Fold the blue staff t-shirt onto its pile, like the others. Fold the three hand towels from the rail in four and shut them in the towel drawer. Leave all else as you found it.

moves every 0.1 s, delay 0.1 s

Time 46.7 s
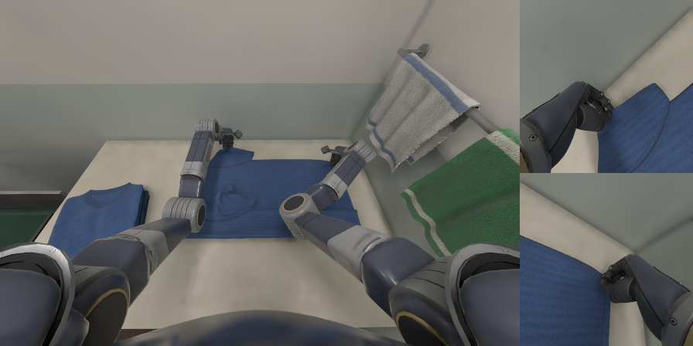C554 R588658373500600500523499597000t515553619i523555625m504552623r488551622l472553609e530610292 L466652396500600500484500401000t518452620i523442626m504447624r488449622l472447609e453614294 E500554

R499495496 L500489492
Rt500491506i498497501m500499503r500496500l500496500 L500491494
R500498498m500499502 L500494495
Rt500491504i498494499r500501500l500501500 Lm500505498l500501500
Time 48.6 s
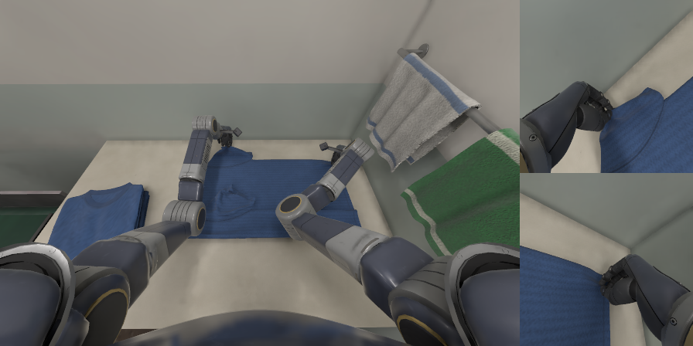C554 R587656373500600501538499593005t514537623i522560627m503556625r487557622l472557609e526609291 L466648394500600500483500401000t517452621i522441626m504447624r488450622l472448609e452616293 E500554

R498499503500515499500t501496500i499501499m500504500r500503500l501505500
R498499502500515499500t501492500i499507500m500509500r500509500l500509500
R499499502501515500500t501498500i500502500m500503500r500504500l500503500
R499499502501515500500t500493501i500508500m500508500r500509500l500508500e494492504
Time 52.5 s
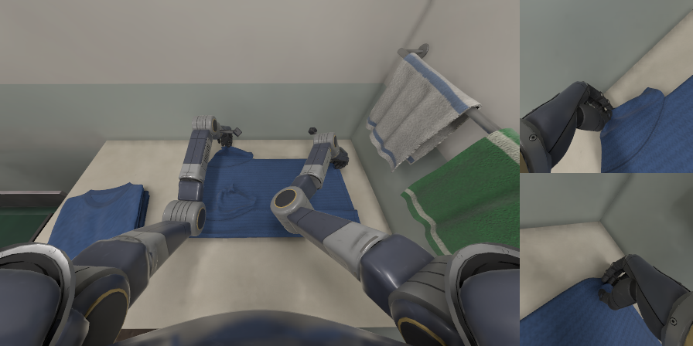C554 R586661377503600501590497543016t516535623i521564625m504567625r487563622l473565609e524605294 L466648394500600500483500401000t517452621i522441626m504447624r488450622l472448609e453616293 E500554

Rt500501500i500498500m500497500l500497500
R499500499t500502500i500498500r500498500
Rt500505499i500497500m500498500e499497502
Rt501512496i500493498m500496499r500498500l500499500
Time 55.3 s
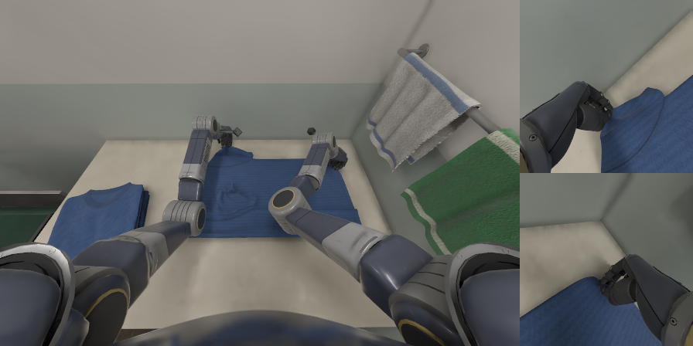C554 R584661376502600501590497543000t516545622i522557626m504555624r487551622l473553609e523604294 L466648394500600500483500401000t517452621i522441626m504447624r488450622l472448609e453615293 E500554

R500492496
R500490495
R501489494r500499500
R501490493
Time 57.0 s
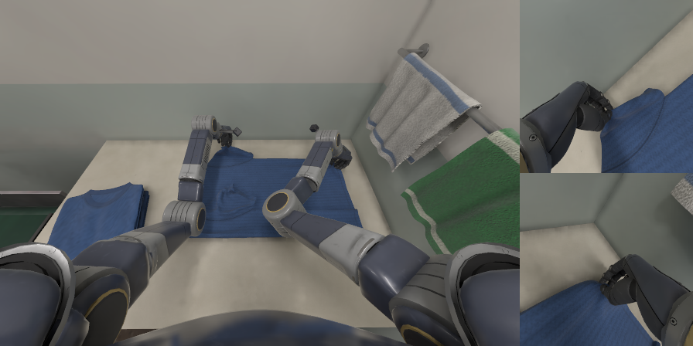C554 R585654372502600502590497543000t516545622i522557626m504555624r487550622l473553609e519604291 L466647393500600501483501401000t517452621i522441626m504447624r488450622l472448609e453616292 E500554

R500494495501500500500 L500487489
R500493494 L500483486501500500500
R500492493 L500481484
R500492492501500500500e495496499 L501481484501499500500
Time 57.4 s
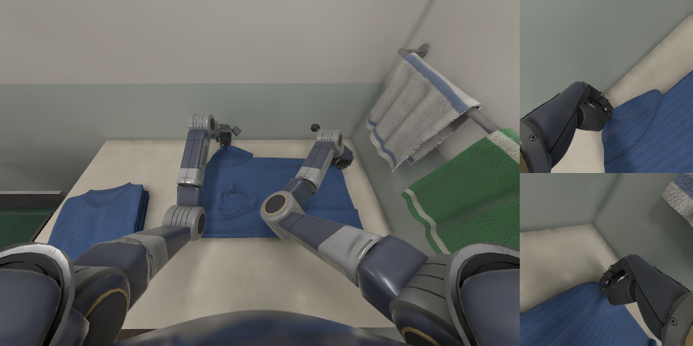C554 R585651370502600502590497543000t516545622i522557626m504555624r487550622l473553609e518604290 L466640387500600502483502401000t517452621i522441626m504447624r488450622l472448609e452618289 E500554

R500492492 L501482484
R500492493501500500500 L500483483501500500500
R500492493 L500483483
R501492492501501500500 L500483483501500500500
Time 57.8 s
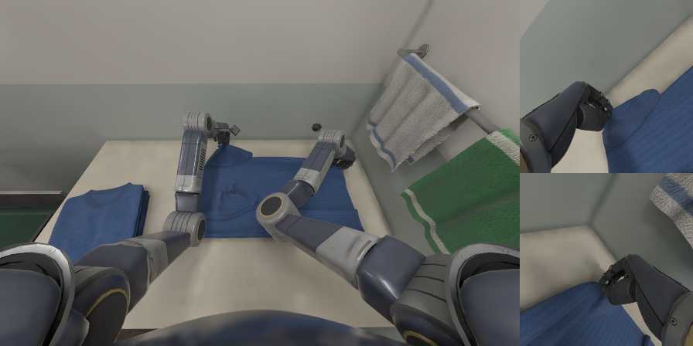C554 R585648367502600504590496543000t516545622i522557626m504555624r487550622l473553609e515603288 L466633380500600504484504401000t517452621i522441626m504447624r488450622l472448609e452621286 E500554

R500492492 L501483483502500500500
R500493491502500501500 L501483482502500499500
R501493491 L500483480502500499500
R501492491501500500500 L500483479502499500500
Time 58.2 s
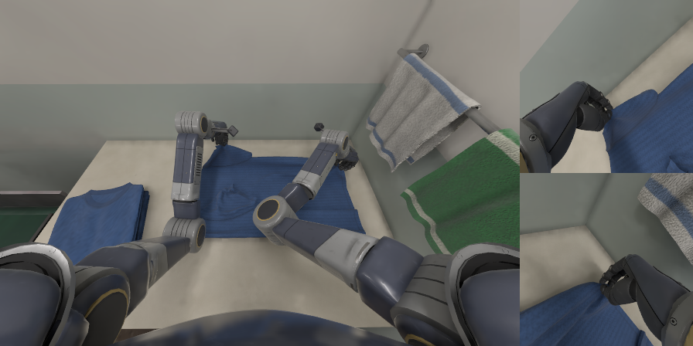C554 R585645364501600506591496542000t516545622i522557626m504555624r487550622l473553609e513604286 L466625373501600508484508402000t517452621i522441626m504447624r488450622l472448609e452623283 E500554

R500492490501501500500 L500484479502499500500
R500493490502501500500 L501484478502500500500
R500494490 L501485476502500500500
R501495489502500500500 L501486475502500500500
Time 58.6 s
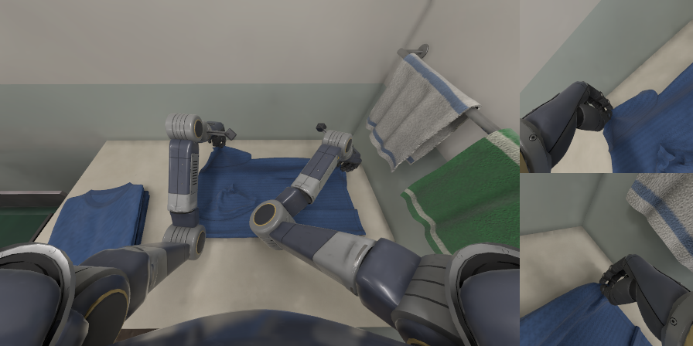C554 R585642360502600508591495541000t516545622i522557626m504555624r487550622l473553609e511604284 L466618363501599511485511402000t517452621i522441626m504447624r488450622l472448609e452625279 E500554

R501498488502500500500 L500492474502500499500
R501501488502501501500 L500500474503500499500
R500503489502501501500 L500507474503499500500
R500504490502501500500 L501511475503499500500
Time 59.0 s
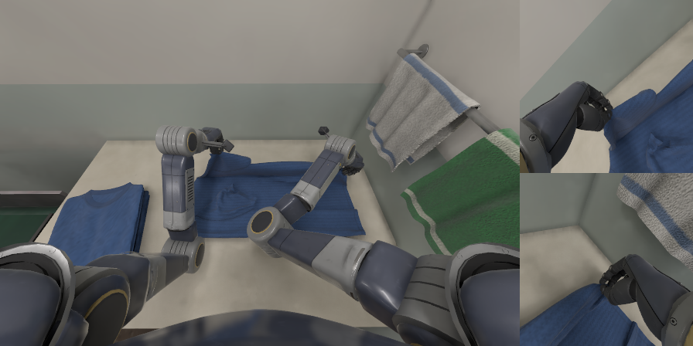C554 R585642355501599512591495540000t516545622i522557626m504555624r487550622l473553609e510607280 L466618352502599516486516402000t517452621i522441626m504447624r488450622l472448609e452630269 E500554

R500504490502500500500 L501512477503500500500
R501504491502500500500e497503492 L501513478503500499500
R501504491502501500500 L500513479503499499500
R500504491502501501500 L500513480504499500500
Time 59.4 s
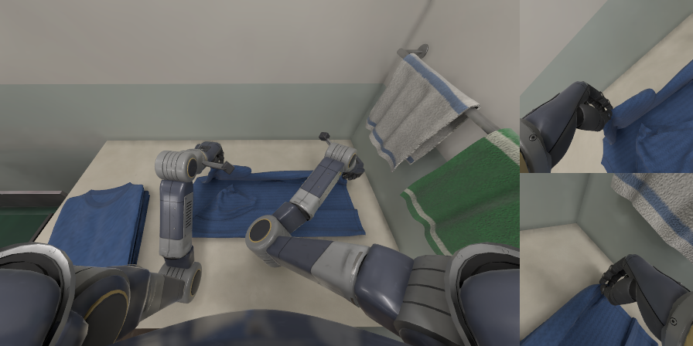C554 R585644352501599515592493539000t516545622i522557626m504555624r487550622l473553609e509609275 L466624343502598521487521403000t517452621i522441626m504447624r488450622l472448609e451634254 E500554

R500504492503501501500 L500513481504500500500m500506497
R501505492503501500500 L501514482504500499500
R500505492503500500500 L501514483504499499500
R500505492502500500500 L500513483504499500500
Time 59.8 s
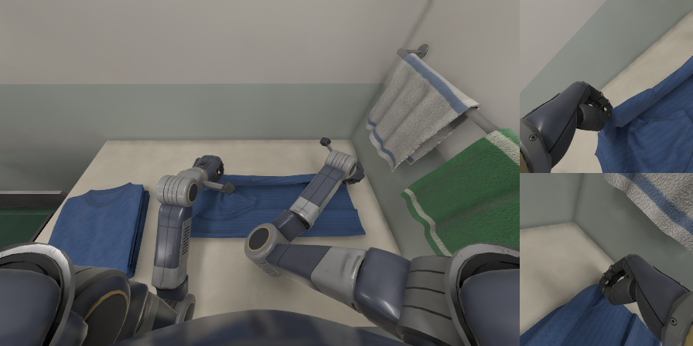C554 R585646349500598519592492538000t516545622i522557626m504555624r487550622l473553609e509611271 L467630336503596527488527404000t517452620i522441626m503448624r488450622l472448609e450634236 E500554

R500504493502501500500 L500513484504499500500i498520492
R501503495502501501500 L501511487504500499500
R501502496502500501500 L500508490503500499500l500501500
R500502497501500500500 L500505493t502482491
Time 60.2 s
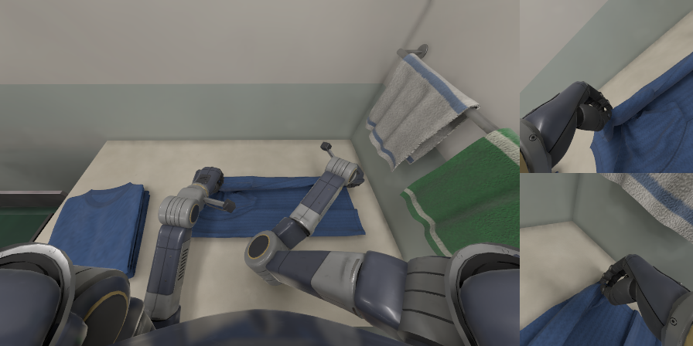C554 R585648347500598522592492537000t516545622i522557626m504555624r487550622l473553609e509613268 L467635331504595532489532406000t516452620i520441626m503448624r488450622l472448609e449631222 E500554

R500501498 L500502496
Lr500501500
L500500499
R500499499
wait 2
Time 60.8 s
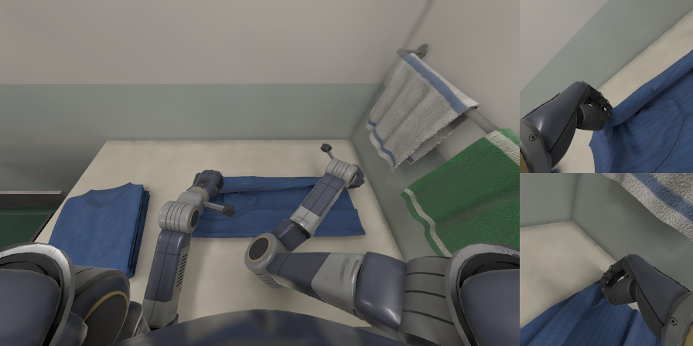C554 R585648347500598522592491537000t516545622i522557626m504555624r487550622l473553609e509613267 L467636330504595532489532406000t517451621i520440627m503447624r488451622l472449609e449631220 E500554

hold
L501500500
L501500500501500500500
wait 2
L500499499
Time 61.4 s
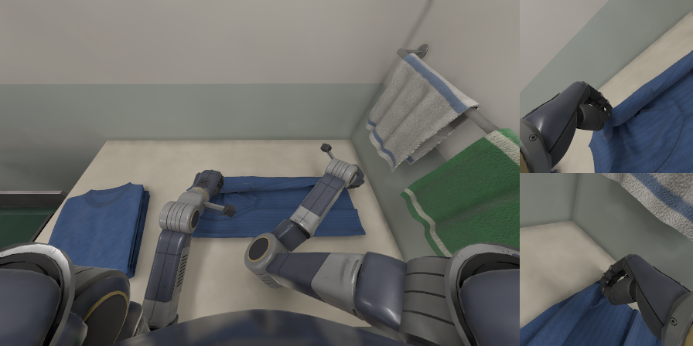C554 R585648347500598522592491537000t516545622i522557626m504555624r487550622l473553609e509613267 L467636330504594533489533406000t517451621i520440627m503447624r488451622l472449609e449631220 E500554

hold
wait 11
R500500498501500500500 L500501497
R500501498 L500503495501500500500
R501502496501501500500 L501506493502499500500
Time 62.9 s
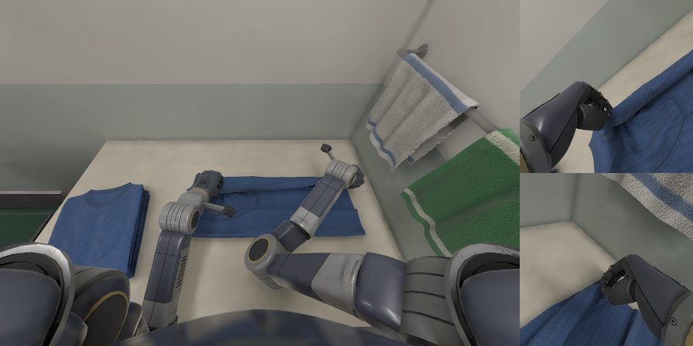C554 R585648346500597523592491537000t516545622i522557626m504555624r487550622l473553609e509614266 L467636329503594533489533406000t517451621i520440627m503447624r488451622l472449609e449630218 E500554

R501503494502501500500 L501509490503499500500
R500504494503500500500 L500512487504499500500
R500506493503500501500 L500515485505500499500
R500507493503501501500 L500517485505500499500
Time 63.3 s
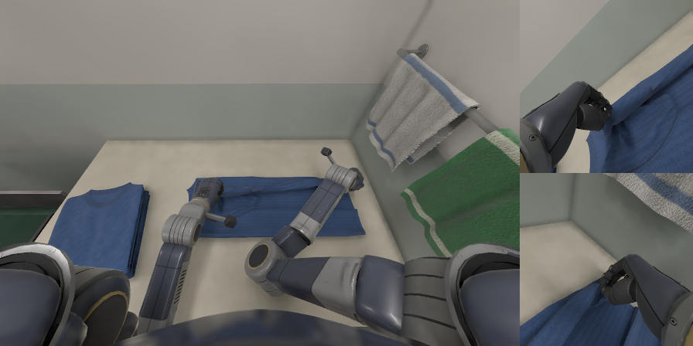C554 R585651344500596526593490536000t516545622i522557626m504555624r487550622l473553609e509615262 L467642324504592539491539408000t517451621i520440627m503447624r488451622l472449609e447625207 E500554

R500506493503501500500 L501517486505499500500i500521492
R500507493503501500500 L501518486505499500500
R501507494504501501500 L500519486505499499500
R501506495503501501500 L500518488505499499500
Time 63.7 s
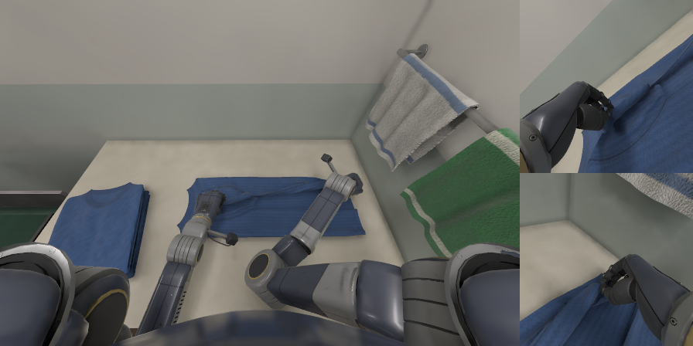C554 R585654342500595532593489534000t516545622i522557626m504555624r487550622l473553609e510617257 L467650319504589546492546411000t518451621i525441627m503448624r488451622l472449609e449617196 E500554

R501506495502501500500 L501515490504499499500t500482491
R500505497502500500500 L501511494503500500500m501505498
R500503498 L500507497502500500500
Li495521491r500501500l500501500
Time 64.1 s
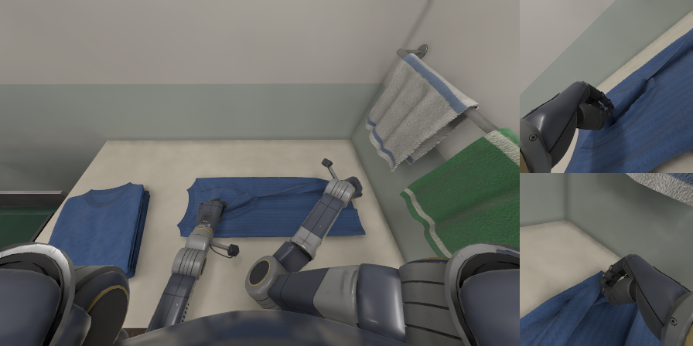C554 R585656341499594534594489533000t516545622i522557626m504555624r487550622l473553609e510618255 L467655316504587550493550414000t518451621i525441627m504448624r488451622l472449609e451614192 E500554

hold
hold
R500499499
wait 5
R500500499499500500500 L500500498498500500500t500483491i495520492
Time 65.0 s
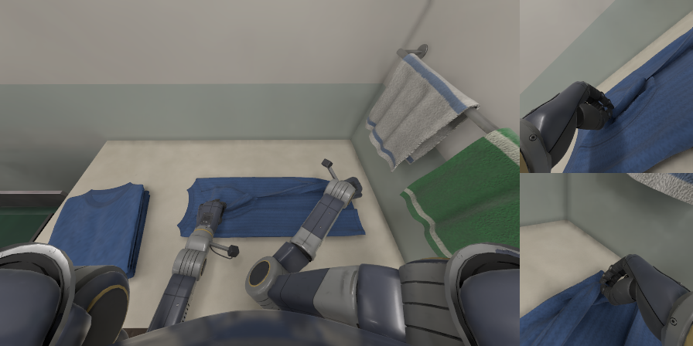C554 R585656341499594534594489533000t516545622i522557626m504555624r487550622l473553609e510618255 L467655316504587550493550414000t518450621i524441627m504448624r488452622l472450609e452614192 E500554

R500500500498500500500t501511496i498489496m501497499r500503500l500503500 L500499497496500500500t499492496i496515495m500502499r500497500l500497500
R501500500497500500500t500498500i498497498m501502500r500507500l500506500 L500499496495500501500t498506501i498506497m500496500r500493500l499493500
R501500499497500500500t499489503i499503500m500505501r500507500l500507500 L500500496494500501500t498514504i499502498m500494501r500494499l500492500
R501499500497500500500t499486503i499504500m500507501r500507500l500506500 L500499497494500500500t498518504i499499498m501491501r500490500l500491500
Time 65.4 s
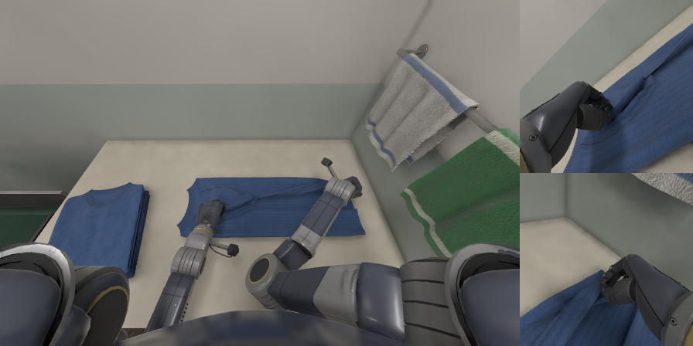C554 R585656341500595530594490534000t515542622i521557625m504557625r487556622l473558609e510617257 L467655315503590543493543410000t516456622i521443625m504445625r488446621l472444609e450615193 E500554

R500499500497500500500t499487502i500505500m500506501r500506500l500506500 L500499497495500500500t499513503r500493500
R500500499497500500500i500504500m500505500r500506500l500506500 L500499497495500501500t500508500i500495500m500495500r500492500l501493500
R501500499497500500500t500497500m500502500 L500499497495500501500t500503500m500497500
R501500500497500500500t501498500i500504500m500503500r500505500l500505500 L500499496495500500500t500503500i500496501m500496500r500495500l500495500
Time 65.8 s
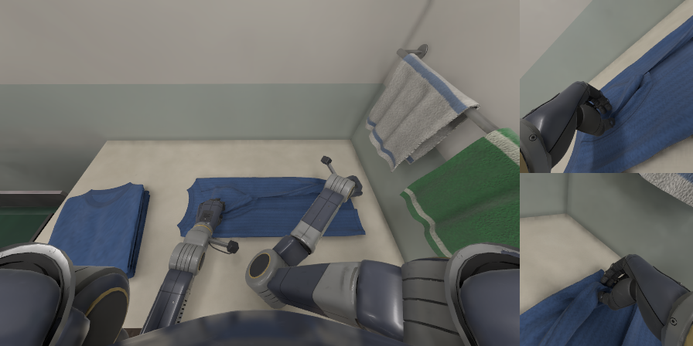C554 R586656341500597525594491534019t514529624i521563625m504564625r487563622l472565609e510617259 L467655314503593536493536407017t515470624i521438625m504437625r488437621l473435609e449616194 E500554

R500500500497500500500t501497500i500504500m500503500r500504500l500504500 L500500496495500500500t500503500i500496500m500496500r500496500l500496500
R500499500498500500500t500496500i500504500m500504500r500504500l500504500 L500499497495500501500t500503500i500496500m500496500r500496500l500496500
R501499499498500500500i500503500m500503500r500503500l500503500 L500499497495500501500t500503500i500497500
R501500495497500500500t500498500m500502500 L500500494495501501500
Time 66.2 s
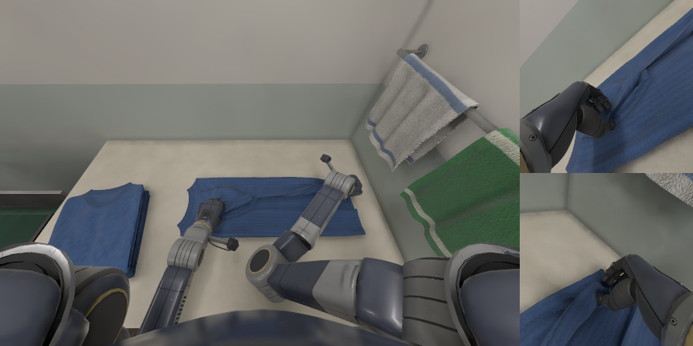C554 R586656341500598521594493534027t515526624i521568625m504568625r487568622l472570609e510616262 L467655312502596528493528404025t515473624i521433625m504433625r488432621l473430609e449618196 E500554

R500500491496499500500 L500500491495502501500t500502500i500498500m500499500r500499500l500499500
R500500489496498500500t500499500i500501500m500501500r500501500l500501500 L499499489494502500500l500499500
R501500489497498500500t500499500m500501500l500501500 L500500489494502500500m500499500r500499500l500498500
R501500490497498499500t500499500 L500500490495503501500t500501500m500499500l500499500
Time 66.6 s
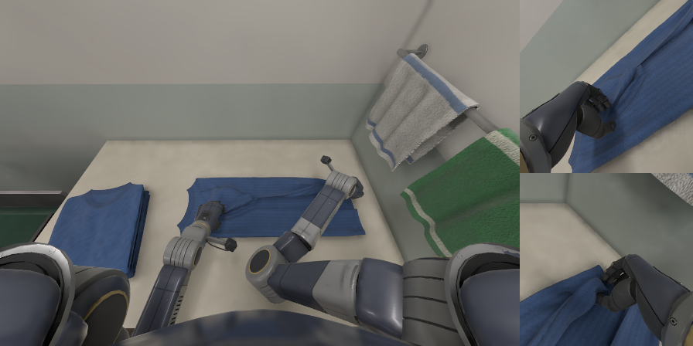C554 R586656337499599516593495537029t515525624i521569625m504569625r487570622l472571609e510616260 L467656308502598520489520403028t515475624i521431625m504432625r488431621l473429609e447617196 E500554

R501500490496498499500t500499500i500501500m500501500r500501500l500501500 L500500490495503501500t500501500i500499500m500499500r500499500l500499500
R501501490496498500500t500499500 L500500490495502501500m500499500
R501501489497498500500t500499500i500501500l500501500 L500500490495502501500t500502500i500499500m500499500r500498500l500499500
R501500489497498500500 L500500489494502501500i500499500m500499500l500499500
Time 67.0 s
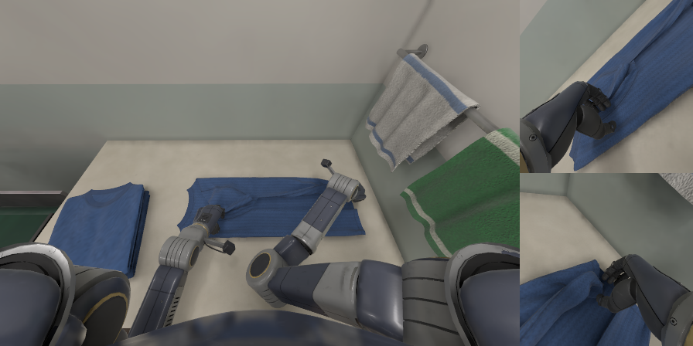C554 R586657332500599511592496540031t515524624i521570625m504570625r487571622l472572609e510617258 L466656304501599512485512402030t515476624i521430625m504430625r488430621l472428609e445617196 E500554

R500498490496498500500t500497500i500502500m500503500r500502500l500503500 L499498490494502501500t500503500i500497500m500497500r500497500l500497500
R499491493496496500500i500502500 L499491493496504500500
R498483495497493500500t500496500i500504500m500504500r500504500l500503500 L499484495497507500500t501503500i500497500m500496500r500497500l500496500
R498479495497492500500l500503500 L498481496497508501500t501503500i500497500
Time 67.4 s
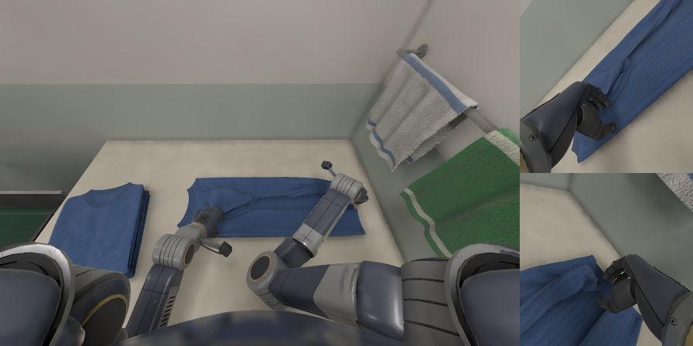C554 R586653329499600505589498546037t515521624i521573625m504573625r487573622l472575609e510618258 L466652300501600505479505402037t515479624i521427625m504427625r487427621l472425609e444618198 E500554

R499479496497492499500t500496500i500503500m500503500r500504500l500503500 L499480496497508501500t500504500i500497500m500497500r500497500l500497500
R498479496497492500500i500503500m500503500l500503500 L499479496497507501500t500504500i500497500m500497500r500497500l500497500
R498481496498492500500 L499481496497507501500
R499488497499495500500 L500489497t500501500
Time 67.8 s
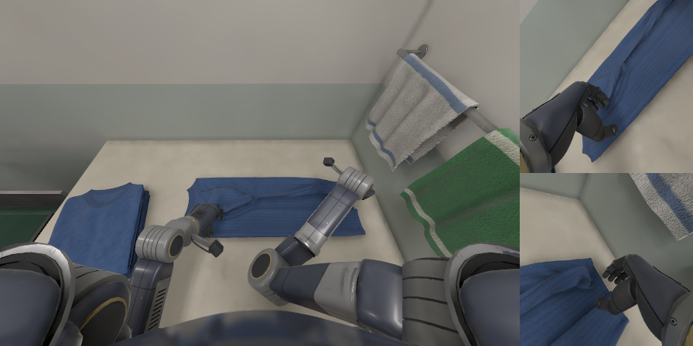C554 R585644328500600501582500557044t515518624i521576625m504577626r487577622l472579609e511618260 L465644299500600501468501405045t515483624i521424625m504423625r487423621l472421609e444623204 E500554

hold
L500499499
hold
R501500500500500500500
R501500501500498500500
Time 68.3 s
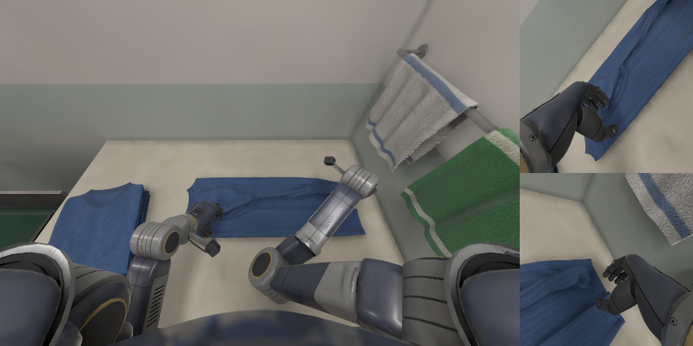C554 R585643327500600500581500558045t514517624i521577625m504577626r487577622l472579609e512618260 L465643298500600500467500406045t515483624i521423625m504423625r487423621l472421609e444623205 E500554

R500500502500496500500
R500502505500493500500
R500503508500490500500
R501503509500488500500
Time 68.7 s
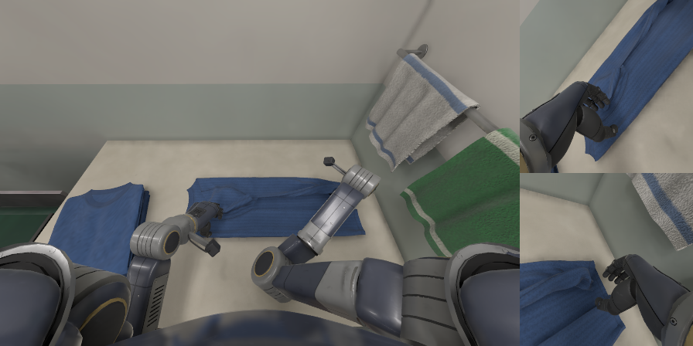C554 R585644330500600500575500566045t515517624i521577625m504577626r487577622l472579609e514619261 L465643298500600500467500406045t515483624i521423625m504423625r487423621l472421609e444624205 E500554

R501504511500486500500
R501504512500485500500
R500504511501485500500
R501503511501485500500e511504507
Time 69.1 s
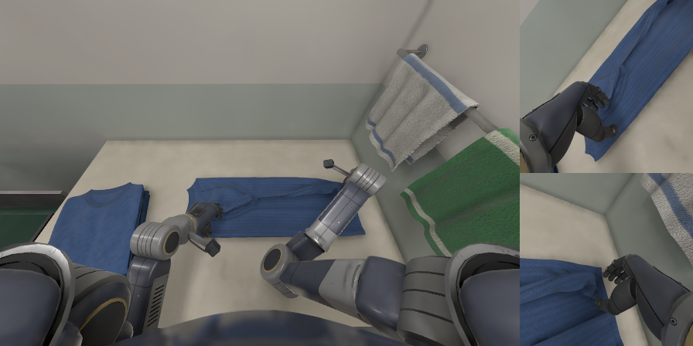C554 R585646335500600500558500581045t515517624i521577625m504577626r487577622l472579609e520622263 L465643298500600500467500406045t515483624i521423625m504423625r487423621l472421609e444623205 E500554

R501503512501485500500e510503510
R500504512500485500500
R500504512500485500500
R501503511501487500500
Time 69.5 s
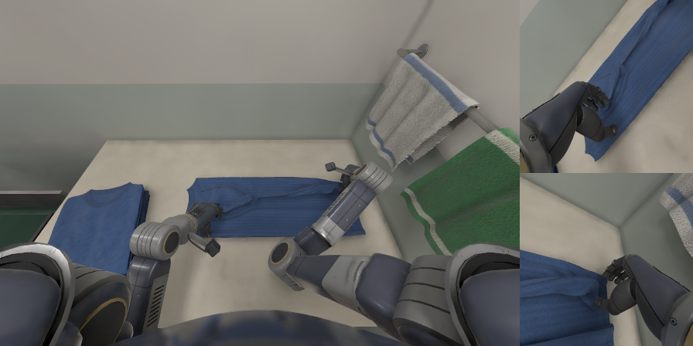C554 R585648341500600500538500593045t515517624i521577625m504577626r487577622l472579609e525623268 L465643298500600500467500406045t515483624i521423625m504423625r487423621l472421609e444624205 E500554

R501502508501489500500
R500502505500492500500
R500501503500495500500
hold
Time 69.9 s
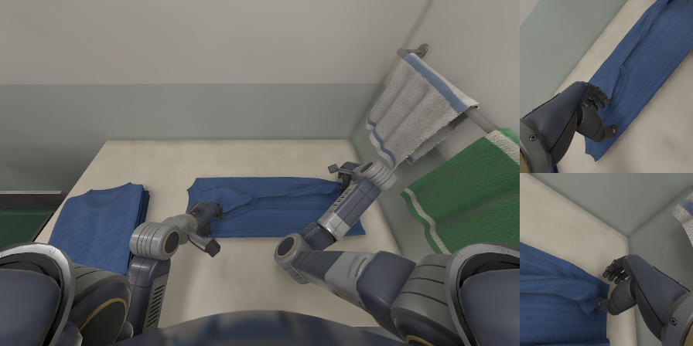C554 R585649344500600500525500597045t515517624i521577625m504577626r487577622l472579609e527624271 L465643298500600500467500406045t515483624i521423625m504423625r487423621l472421609e444623205 E500554

hold
hold
R500502500500502500500i500499500m500499500
R501505500500503500500t501501500r500498500l500498500
R502508501500506500500t501506500i500497500m500498500
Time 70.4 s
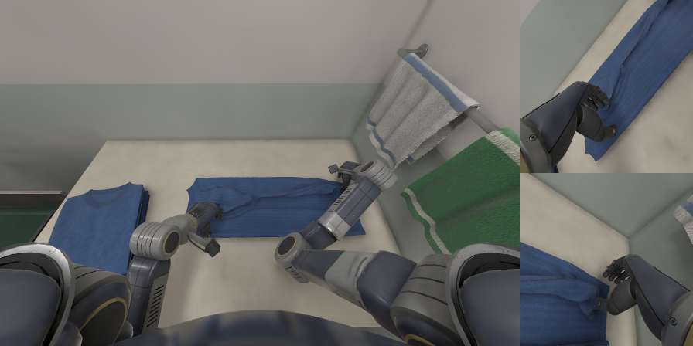C554 R585650345500600500527500596044t515517624i521576625m504577626r487577622l472579609e527624270 L465643298500600500467500406045t515483624i521423625m504423625r487423621l472421609e444623205 E500554

R502511502500509500500t500503500i500497500m500496500r500496500l500497500
R501512502501510500500t500506499i500497499m500497499l500497500
R501511500501509500500t501514497i500492499m500495499r500494500l500494500
R501510499500505500500t500503500i500498500m500499500l500494500e496498498
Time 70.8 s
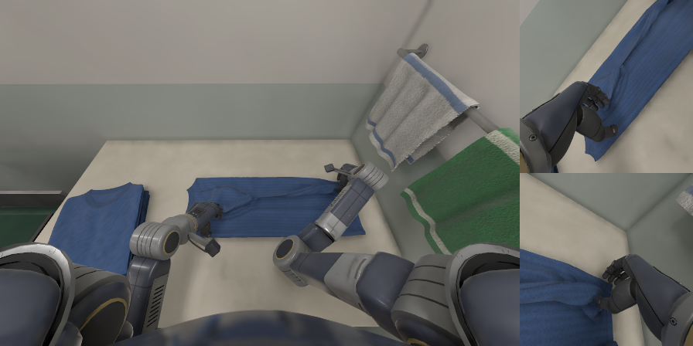C554 R586655346500600500539500592034t515523624i521572625m504573625r487573622l472575609e526624268 L465643298500600500467500406045t515483624i521423625m504423625r487423621l472421609e444624205 E500554

R501509499t500495501i500501500r500501500l500501500
R500507500i500503501
R500506499
R500504499
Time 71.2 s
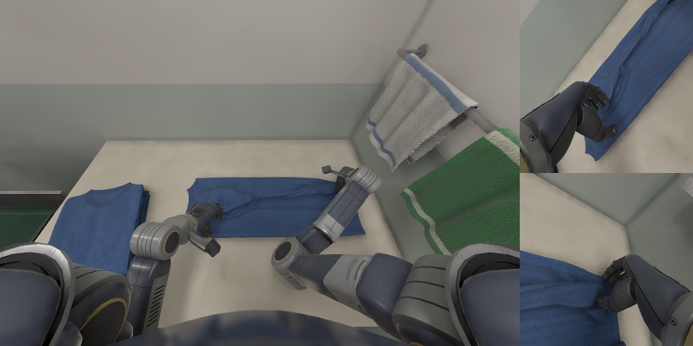C554 R586659346500600500541500591035t515522624i521572625m504572625r487572622l472574609e525624267 L465643298500600500467500406045t515483624i521423625m504423625r487423621l472421609e444623205 E500554

R500502499
R500501499
hold
hold
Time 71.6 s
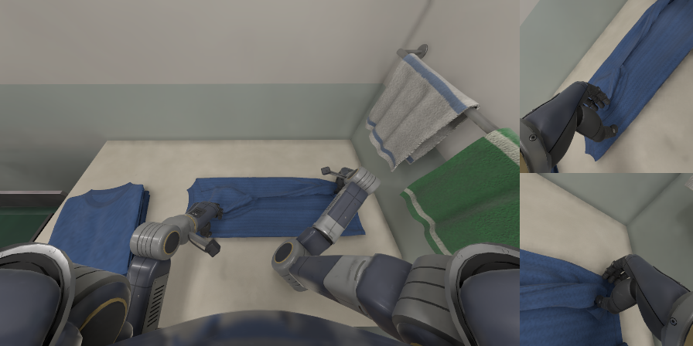C554 R586659346500600500541500591036t515521624i521572626m504572625r487573622l472575609e526624267 L465643298500600500467500406045t515483624i521423625m504423625r487423621l472421609e444623205 E500554

hold
Ri500499499r500497500l501497500
Rt500506499i500496499m500498500r500493500l501493500
R500500499t501512498i500493499m500497499
Rt501518496i500491498m500496499
R500500499t502519495i500490498m500495499l500498500
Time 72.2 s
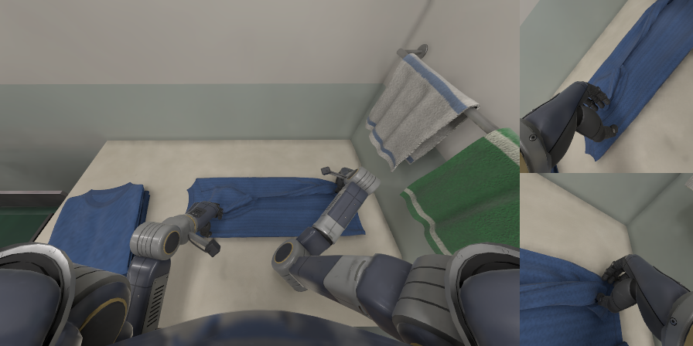C554 R586660346500600500541500591020t516533622i521565624m504569624r487566622l473568609e526624266 L465643298500600500467500406045t515483624i521423625m504423625r487423621l472421609e444623205 E500554

Rt501515495i499491498m500494499r500498500l500498500
Rt500506499i500495500r500496500l500497500
R500499498t499499501i500498500r500496500l500496500
Rt499498502i500498500m500499501r500496500l500496500
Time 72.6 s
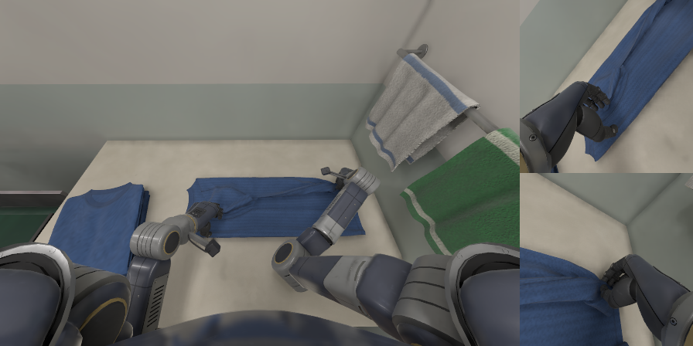C554 R586660345500600500541500591004t516543620i521559624m504563623r487563622l473565609e525624266 L465643298500600500467500406045t515483624i521423625m504423625r487423621l472421609e444623205 E500554

Rt499496502i500499500r500496500l500496500
R499500499
Rm500499500r500497499l500498500
R500500498t500497501l500498500
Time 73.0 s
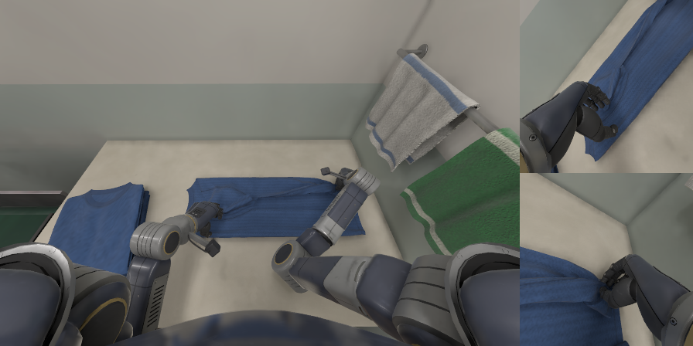C554 R586660345500600500541500591006t516539622i521559624m504563624r487559622l473561609e525624266 L465643298500600500467500406045t515483624i521423625m504423625r487423621l472421609e444623205 E500554

Rt500498501
Rt500504499i500497500m500498500
Rt501512496i500493498m500496499
R499499498t502520491i499489496m500493498r500499500
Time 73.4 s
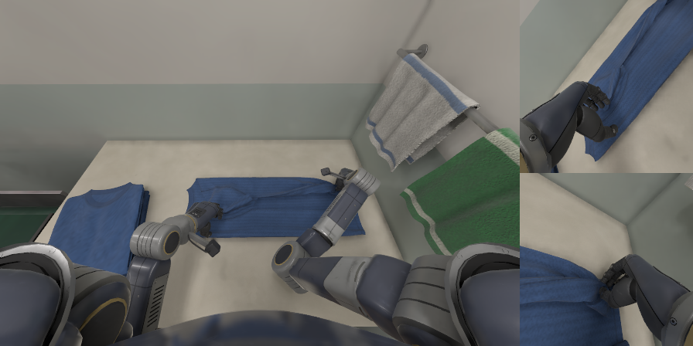C554 R586660345500600500541500591002t516541621i521557624m504560624r487558621l473559609e525625265 L465643298500600500467500406045t515483624i521423625m504423625r487423621l472421609e444623205 E500554

Rt502519492i499489496m500494498r500498500l500499500
R500500498t502519491i499488496m500495498l500498500
Rm501495498r500498500
Rt502519491i500486495m501494498r500498500l500498500
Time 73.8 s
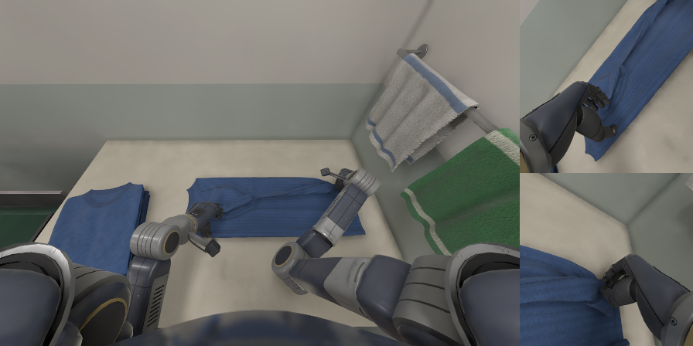C554 R586660344500600500541500591000t516544621i520557625m504557623r487556621l472558609e525625265 L465643298500600500467500406045t515483624i521423625m504423625r487423621l472421609e444623205 E500554

R500499498l500498500
Rt502519491r500498500
R500500499t502520491i498485495m500495499l500498500
Ri498485494
Ri498484494r500499500
